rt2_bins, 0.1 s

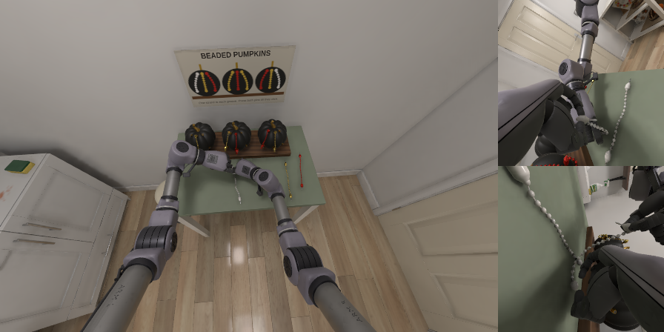R 657 28 836, 68 -1 -73, 17 98 14, 12, tips 16 28 108, 22 65 110, 5 44 74, -11 40 66, -27 37 59. L 596 94 929, 30 -38 -87, 33 90 -27, 0, tips 13 -35 109, 22 -55 110, 5 -45 63, -12 -43 56, -28 -41 51. Base. Head 0 60. Camera 227 0 1592, 50 0 -87, 0 -100 0

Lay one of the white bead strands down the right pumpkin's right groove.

0 127 129 128 128 128 118 225 128 128 128 128 128 128 128 128 128 128 128 128 128 128 128 128 128 128 128 128 128 255 128 128 128 128 128 128 128 128 128 128 128 128 128 128 128 128 128 128 128 128
